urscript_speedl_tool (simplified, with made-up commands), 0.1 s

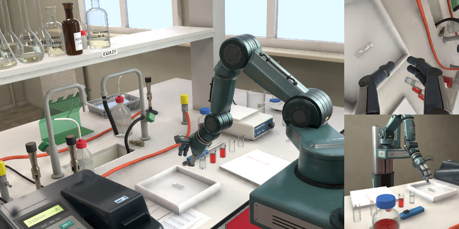R 10 590 1232, -47 74 48, -13 -60 79, 22, tips 0 -20 122, 10 16 123, -10 16 123. Camera 688, -2 33 94, 100 5 0

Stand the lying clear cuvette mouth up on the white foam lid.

speedl(in_tool([0.018, -0.151, 0.024, -0.25, 0.37, 1.32]), a=5)
rq_move(213)
set_thumb([0.000, -0.045, 0.010])
set_index([0.000, 0.030, 0.010])
set_middle([0.000, 0.030, 0.010])
